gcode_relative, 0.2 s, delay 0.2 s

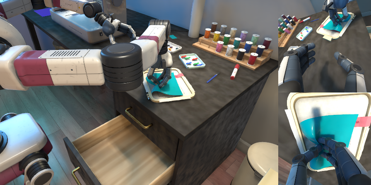R 720 -374 390, 7 -5 -100, 85 -52 9, 0, tips 0 -15 143, 23 -8 143, 0 2 147, -23 -8 143. L 753 -114 477, 28 -78 -56, -92 -6 -38, 52, tips 0 36 145, 23 -34 147, 0 -34 147, -23 -34 146. Camera 158 -850 889, 54 59 -61, 74 -67 0

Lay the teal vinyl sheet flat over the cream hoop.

T1 G91 G1 X0.0 Y0.0 Z0.0 A0.0 B0.0 C0.0 S40.1
T1 M100 (thumb) 0.0 -8.9 1.5
T1 M100 (index) 0.0 12.0 -0.7
T1 M100 (middle) 0.0 9.0 -0.6
T1 M100 (ring) 0.0 12.6 0.5
T2 G91 G1 X0.0 Y0.0 Z0.0 A0.0 B0.0 C0.0 S52.9
